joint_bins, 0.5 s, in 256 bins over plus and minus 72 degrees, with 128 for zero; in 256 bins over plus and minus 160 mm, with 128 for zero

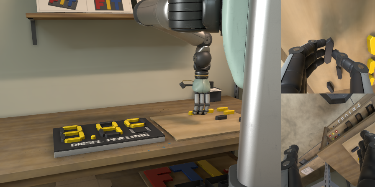R joints 129 36 -112 131 -71 25 94, 397 -146 277, 0 0 -100, 0 100 0, 126, tips 0 -75 145, 23 74 147, 0 74 147, -23 74 147. L joints 96 40 -116 100 -68 0 -16, 522 231 71, 0 1 -100, 97 26 1, 12, tips 0 16 144, 23 -13 147, 0 -14 146, -23 -14 146. Torso joints 779. Base. Camera -683 144 425, 93 28 -23, 29 -96 -1

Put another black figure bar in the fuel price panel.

128 128 128 128 128 128 128 255 128 128 128 128 128 128 128 128 128 128 128 128 138 156 116 154 129 121 86 0 128 128 128 128 128 128 128 128 128 128 128 128 127 128 128 128
